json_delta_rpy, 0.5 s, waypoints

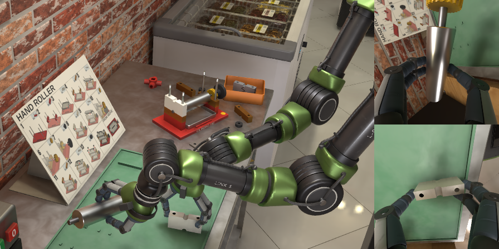R 514 120 891, -1 0 -100, -99 16 1, 79, tips 0 -48 145, 12 55 146, -12 41 146. L 684 279 1031, 69 -39 -62, -41 50 -77, 37, tips 0 28 145, 12 -26 146, -12 -26 146. Base. Camera 454 1170 1859, 6 -84 -54, -99 -12 7

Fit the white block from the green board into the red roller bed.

{"right": {"position": {"x": 11.7, "y": -43.0, "z": 73.2}, "rotation": {"roll": -0.1, "pitch": 0.0, "yaw": -9.9}, "grip": 0.50, "thumb": {"thumb_x": 0.0, "thumb_y": 19.0, "thumb_z": -1.0}, "index": {"index_x": 0.0, "index_y": -24.0, "index_z": 0.0}, "middle": {"middle_x": 0.0, "middle_y": -3.7, "middle_z": -0.4}}, "left": {"position": {"x": -0.6, "y": 0.2, "z": 1.7}, "rotation": {"roll": 0.0, "pitch": -0.1, "yaw": 0.0}, "grip": 0.18, "thumb": {"thumb_x": 0.0, "thumb_y": -35.3, "thumb_z": -14.9}, "index": {"index_x": 0.0, "index_y": 28.4, "index_z": -11.4}, "middle": {"middle_x": 0.0, "middle_y": 28.6, "middle_z": -11.8}}, "base": {"forward": 0.0, "left": 0.1, "turn_left": 0.0}}
